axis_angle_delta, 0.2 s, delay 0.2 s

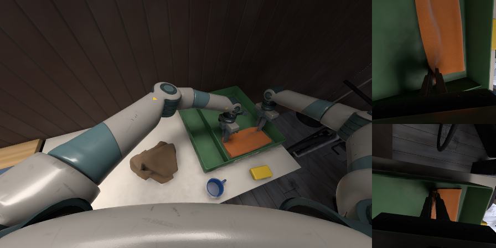R 581 -482 33, -20 -7 -98, -92 -32 22, 11. L 498 -246 31, -20 -7 -98, -92 -33 22, 10. Base. Head 0 54. Camera 129 -4 725, 58 0 -82, 0 -100 0

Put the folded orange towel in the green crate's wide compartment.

right position: 0.4 0.2 -0.2; rotation: -0.81 0.55 0.22 0.8; gripper: 0.6
left position: 0.4 0.2 -0.2; rotation: 0.24 0.97 -0.06 0.5; gripper: 0.5
base: 0.0 0.0 0.0
